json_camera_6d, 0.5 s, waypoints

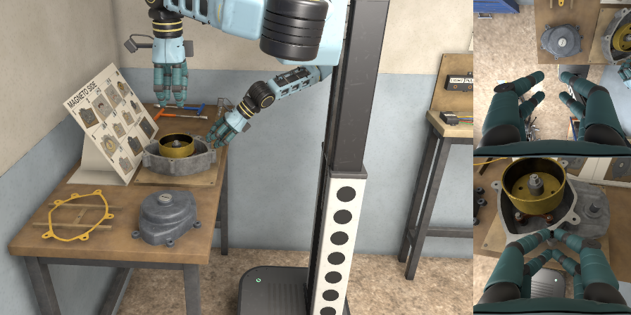R -77 -56 1373, -71 65 26, -11 -47 88, 2, tips 19 -9 131, 19 9 131, -19 6 130, -19 -5 130. L -138 -130 901, 0 88 48, 6 -47 88, 23, tips 18 20 131, 19 -19 131, -19 -20 131, -19 20 131. Base. Camera 1520, 0 -88 -47
{"right": {"position": [-0.077, -0.056, 1.373], "rotation": [-0.692, -0.595, -0.409, -0.114, -0.469, 0.876], "gripper": 0.002, "thumb": [0.019, -0.009, 0.131], "index": [0.019, 0.009, 0.131], "middle": [-0.019, 0.006, 0.130], "ring": [-0.019, -0.005, 0.130]}, "left": {"position": [-0.138, -0.130, 0.901], "rotation": [-0.998, -0.027, 0.049, 0.056, -0.475, 0.878], "gripper": 0.023, "thumb": [0.018, 0.020, 0.131], "index": [0.019, -0.019, 0.131], "middle": [-0.019, -0.020, 0.131], "ring": [-0.019, 0.020, 0.131]}, "base": [0.000, 0.000, 0.000]}

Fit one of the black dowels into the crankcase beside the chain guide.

{"right": {"position": [-0.077, -0.051, 1.376], "rotation": [-0.691, -0.591, -0.417, -0.119, -0.475, 0.872], "gripper": 0.000, "thumb": [0.019, 0.001, 0.127], "index": [0.019, -0.009, 0.121], "middle": [-0.019, -0.010, 0.122], "ring": [-0.019, 0.010, 0.122]}, "left": {"position": [-0.139, -0.131, 0.902], "rotation": [-0.999, -0.025, 0.047, 0.054, -0.470, 0.881], "gripper": 0.023, "thumb": [0.018, 0.019, 0.131], "index": [0.019, -0.020, 0.131], "middle": [-0.019, -0.020, 0.131], "ring": [-0.019, 0.020, 0.131]}, "base": [0.000, 0.000, 0.000]}
